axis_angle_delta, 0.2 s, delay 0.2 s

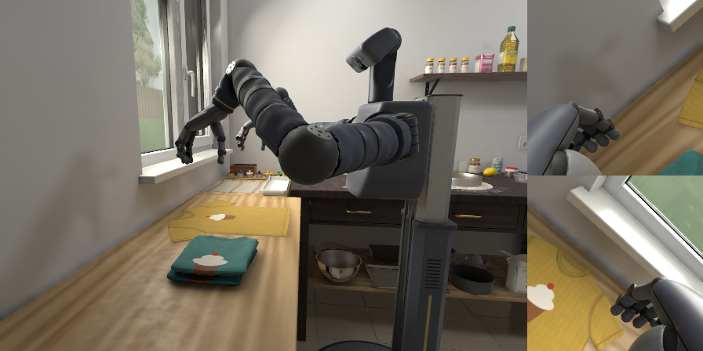R 479 -200 1115, 0 -2 -100, 100 7 0, 68, tips 15 6 124, 21 88 126, 4 89 125, -12 89 122, -27 93 108. L 523 247 1120, 0 0 -100, -100 7 0, 68, tips 15 -5 124, 21 -88 126, 4 -88 125, -12 -89 122, -28 -93 108. Base. Camera 275 966 1206, 13 -98 -17, -99 -14 0

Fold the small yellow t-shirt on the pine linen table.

right position: 2.7 0.1 -1.2; rotation: -0.24 -0.02 0.97 9.6; gripper: 3.9; thumb: 0.1 2.4 -0.2; index: 0.0 -1.4 -0.1; middle: 0.0 -1.1 -0.1; ring: 0.0 -1.2 0.0; little: 0.0 -1.4 0.1
left position: -2.3 -5.1 -1.2; rotation: 0.01 0.00 -1.00 10.2; gripper: 3.9; thumb: 0.1 -2.4 -0.2; index: 0.0 1.4 -0.1; middle: 0.0 1.1 -0.1; ring: 0.0 1.2 0.0; little: 0.1 1.4 0.1
base: 0.0 0.0 0.0
